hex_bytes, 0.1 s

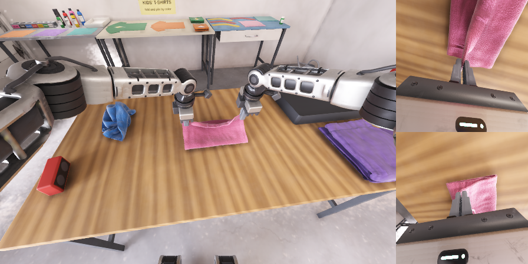R 192 430 478, -2 98 19, 14 19 -97, 2. L -49 432 444, -3 98 19, 14 19 -97, 6. Base. Head 0 48. Camera 517, 0 74 67, 100 0 0

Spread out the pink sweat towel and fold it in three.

8067DB844800800800FA37FA7CF84B81D8117FEEE6800800800800800
